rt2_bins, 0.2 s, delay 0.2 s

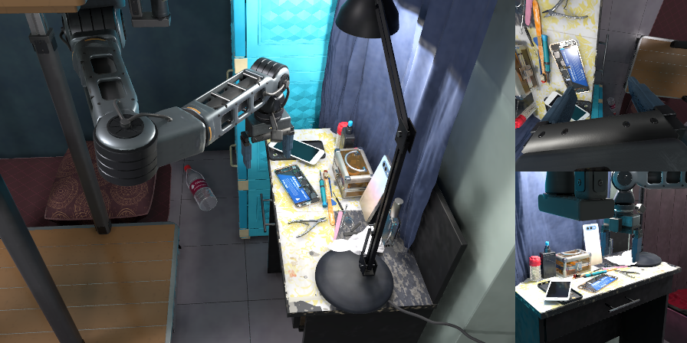R 689 -139 122, 0 0 -100, -95 -30 0, 94. Camera 603 -993 864, 5 73 -68, 100 -7 1

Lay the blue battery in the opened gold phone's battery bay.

1 128 128 128 128 128 128 0
